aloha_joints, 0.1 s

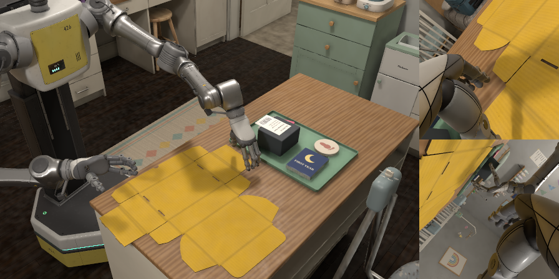R joints 12 50 -25 106 -15 2 -30, 691 -299 986, 99 -6 8, 6 100 -5, 104, tips 9 -10 133, 25 112 135, 7 113 135, -11 113 131. L joints 70 18 -47 45 51 -61 6, 872 108 885, -4 12 -99, -89 44 9, 104, tips 9 10 133, 25 -112 135, 7 -113 135, -11 -113 131. Torso joints 701. Base. Camera 1418 -857 1822, -45 64 -62, 82 57 -1
[1.223, 0.314, -0.819, 0.779, 0.892, -1.066, 0.113, 1.00, 0.009, 0.010, 0.133, 0.025, -0.112, 0.135, 0.007, -0.113, 0.135, -0.011, -0.113, 0.131, 0.201, 0.879, -0.442, 1.848, -0.267, 0.038, -0.520, 1.00, 0.009, -0.010, 0.133, 0.025, 0.112, 0.135, 0.007, 0.113, 0.135, -0.011, 0.113, 0.131, 0.701, 0.000, 0.000, 0.000]

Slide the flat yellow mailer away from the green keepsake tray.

[1.223, 0.314, -0.818, 0.778, 0.892, -1.066, 0.112, 1.00, 0.009, 0.010, 0.133, 0.025, -0.112, 0.135, 0.007, -0.113, 0.135, -0.011, -0.113, 0.131, 0.311, 1.014, -0.566, 1.910, -0.099, -0.217, -0.300, 1.00, 0.009, -0.010, 0.133, 0.025, 0.112, 0.135, 0.007, 0.113, 0.135, -0.011, 0.113, 0.131, 0.701, 0.000, 0.000, 0.000]
